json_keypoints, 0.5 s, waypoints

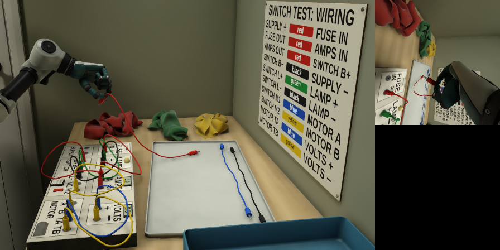R 451 -479 201, 10 -71 -69, 99 8 6, 0, tips 17 38 106, 19 52 108, 7 45 63, -10 43 56, -22 42 51. Base. Camera -347 -1397 503, 76 57 -31, 60 -80 0
{"arm": {"points": [438.4, -392.9, 284.5, 440.7, -479.3, 200.7, 460.6, -477.7, 201.9], "thumb": [17.4, 37.8, 106.5], "index": [19.0, 51.9, 108.2], "middle": [6.8, 45.2, 63.0], "ring": [-10.4, 42.7, 55.9], "little": [-21.8, 41.6, 51.3]}, "base": [0.0, 0.0, 0.000]}

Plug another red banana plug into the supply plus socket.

{"arm": {"points": [439.1, -393.6, 284.5, 440.9, -479.8, 200.3, 460.8, -478.1, 201.4], "thumb": [19.2, 49.7, 100.0], "index": [22.0, 41.3, 100.7], "middle": [6.8, 44.7, 63.5], "ring": [-10.6, 43.0, 55.7], "little": [-21.2, 40.9, 51.6]}, "base": [-33.5, 27.6, 0.034]}
